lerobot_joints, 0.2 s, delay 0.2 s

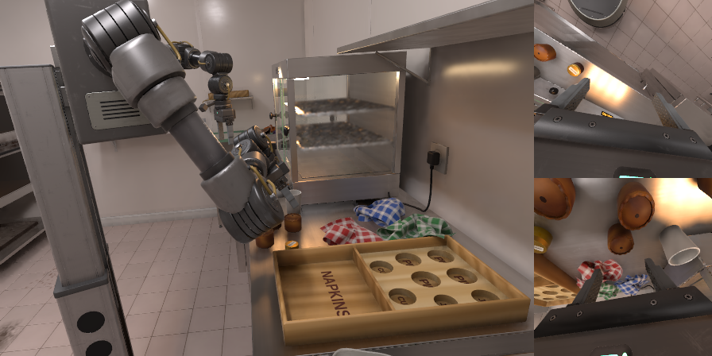R joints 25 20 -63 117 9 -104 69, 458 -116 102, 49 -13 -86, 25 97 0, 74. L joints 97 51 -106 126 -79 -2 164, 416 325 225, 0 0 -100, 0 100 0, 110. Torso joints 945. Base. Camera 32 -913 456, 39 87 -30, 90 -43 -7
{"right_j1.pos": 25.2, "right_j2.pos": 20.4, "right_j3.pos": -63.4, "right_j4.pos": 117.1, "right_j5.pos": 8.6, "right_j6.pos": -103.8, "right_j7.pos": 68.8, "right_grip.pos": 68, "left_j1.pos": 97.1, "left_j2.pos": 51.3, "left_j3.pos": -105.5, "left_j4.pos": 126.3, "left_j5.pos": -79.3, "left_j6.pos": -2.3, "left_j7.pos": 164.2, "left_grip.pos": 100, "t1.pos": 945.5, "forward.pos": 0.0, "left.pos": 0.0, "turn_left.pos": 0.0}

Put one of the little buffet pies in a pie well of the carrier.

{"right_j1.pos": 24.7, "right_j2.pos": 20.8, "right_j3.pos": -64.4, "right_j4.pos": 115.1, "right_j5.pos": 8.5, "right_j6.pos": -101.1, "right_j7.pos": 69.9, "right_grip.pos": 68, "left_j1.pos": 97.1, "left_j2.pos": 51.3, "left_j3.pos": -105.5, "left_j4.pos": 126.3, "left_j5.pos": -79.4, "left_j6.pos": -2.3, "left_j7.pos": 164.3, "left_grip.pos": 100, "t1.pos": 945.5, "forward.pos": 0.0, "left.pos": 0.0, "turn_left.pos": 0.0}
